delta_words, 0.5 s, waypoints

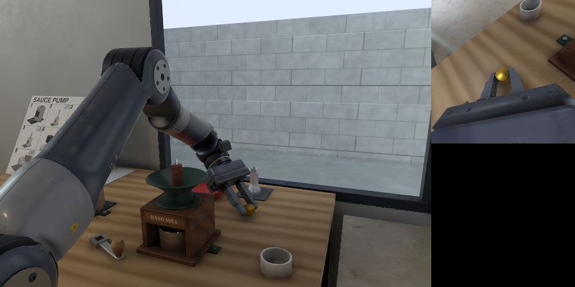R 68 333 713, 49 67 -56, -75 1 -66, 29. Camera 1157, -1 23 97, 100 2 0

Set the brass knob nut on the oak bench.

R right 2 down 2 tipaway 0 close 13
